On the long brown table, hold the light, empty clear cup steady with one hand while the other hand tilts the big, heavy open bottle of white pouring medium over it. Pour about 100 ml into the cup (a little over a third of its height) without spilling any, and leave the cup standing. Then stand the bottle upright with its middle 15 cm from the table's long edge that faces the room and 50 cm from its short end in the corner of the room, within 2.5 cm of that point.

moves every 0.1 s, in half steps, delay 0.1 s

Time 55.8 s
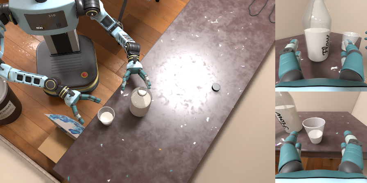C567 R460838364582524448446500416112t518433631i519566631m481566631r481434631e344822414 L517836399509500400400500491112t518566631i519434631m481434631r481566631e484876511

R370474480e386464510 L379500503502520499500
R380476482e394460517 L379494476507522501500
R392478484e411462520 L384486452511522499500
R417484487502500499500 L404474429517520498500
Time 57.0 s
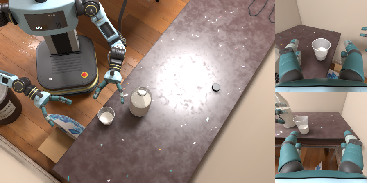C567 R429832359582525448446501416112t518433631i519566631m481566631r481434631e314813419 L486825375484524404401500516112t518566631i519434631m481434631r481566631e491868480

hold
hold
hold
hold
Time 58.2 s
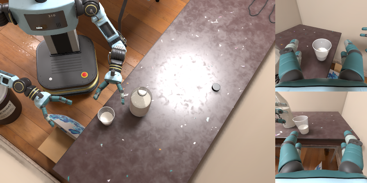C567 R429833358582525448447501416112t518433631i519566631m481566631r481434631e315813418 L487825375485524404401500516112t518566631i519434631m481434631r481566631e491867479

hold
hold
hold
hold
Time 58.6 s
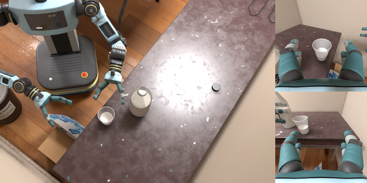C567 R429833358582525448446501416112t518433631i519566631m481566631r481434631e315813418 L487825375485524404401500516112t518566631i519434631m481434631r481566631e491867479

hold
hold
L498508501t500494500i500505500m500505500r500495500
L496520497
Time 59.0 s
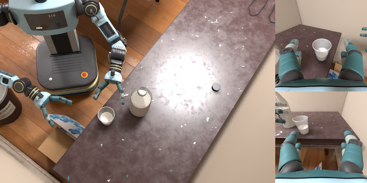C567 R429833358582525448446501416112t518433631i519566631m481566631r481434631e315813418 L487825375485524404401500516112t518566631i519434631m481434631r481566631e491867479

L495540491t500495500
L494556485t500495500i500504499m500504499r500496499
L492568477i500504500m500504500r500496500
L491568471t500497500i500504500m500504500r500496500e473520510
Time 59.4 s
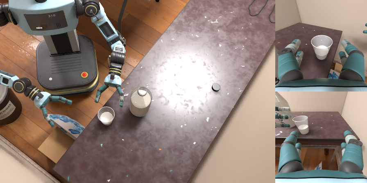C567 R429833358582525448446501416112t518433631i519566631m481566631r481434631e315813418 L486832373485524404401500516101t518558631i519441631m481440631r481560631e490869482

L490558460t500497501i500505501m500504501r500496501
L489544454t500493501i500510502m500510502r500490502
L488528452t500498500i500503500m500502500r500497500
L490518455t500496500i500506501m500506501r500493501
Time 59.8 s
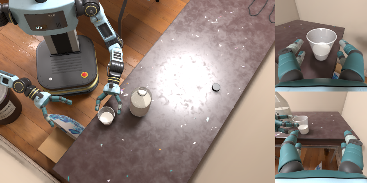C567 R429833358582525448446501416112t518433631i519566631m481566631r481434631e315813418 L484842365484524404401500516089t518553632i519448632m481447633r481553632e486872482

L493508465t500504500i500496499m500496499r500504499
L494504476t500504500r500504499
L498500488i500495499
Lt500501499m500498499
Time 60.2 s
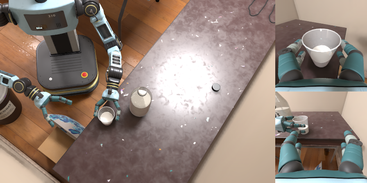C567 R429833358582525448446501416112t518433631i519566631m481566631r481434631e315813418 L483844359485524404401500516093t518555632i519446632m481445632r481555632e485871477

hold
hold
hold
hold
